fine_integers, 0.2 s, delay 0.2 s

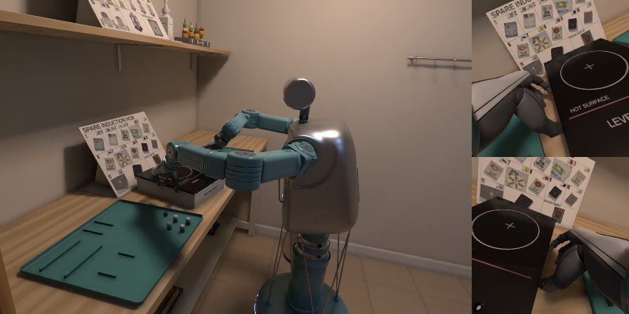R 527 76 73, 7 33 -94, 94 -34 -5, 37, tips 7 9 123, 22 87 125, 5 34 76. L 568 305 66, -3 -34 -94, -100 4 2, 42, tips 8 -5 123, 22 -89 124, 6 -35 76. Base. Camera 57 1163 529, 26 -91 -32, -95 -30 6
52741,7613,7254,-23685,-16437,-3656,3693,700,871,12341,2179,8734,12499,548,3393,7593,56828,30535,6630,19786,-20606,3308,4220,818,-464,12319,2156,-8905,12418,552,-3463,7645,0,0,0

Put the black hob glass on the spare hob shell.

52352,6654,7178,-23700,-16556,-3745,3887,1414,552,12405,2453,8421,12497,543,3408,7641,56989,31640,7025,19700,-20640,3297,4241,1638,-372,12322,2305,-8869,12439,550,-3405,7680,7,3,0
